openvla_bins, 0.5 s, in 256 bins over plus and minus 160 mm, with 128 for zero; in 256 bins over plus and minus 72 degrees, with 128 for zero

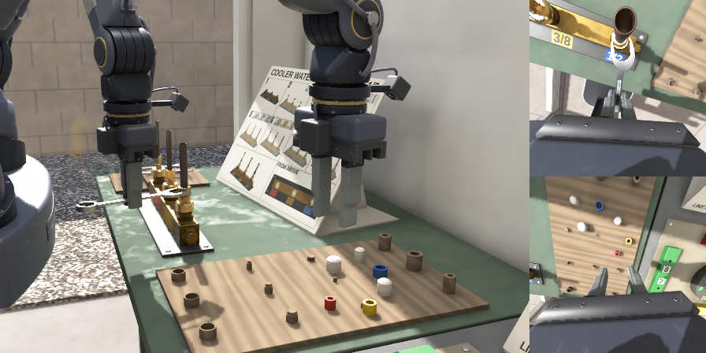R 84 42 677, -1 97 26, 58 21 -79, 36. L -205 35 872, -1 97 25, 55 21 -81, 10. Base. Camera 1131, 1 -97 -26

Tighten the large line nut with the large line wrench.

128 128 128 128 128 128 83 134 125 140 128 133 130 0 128 128 128
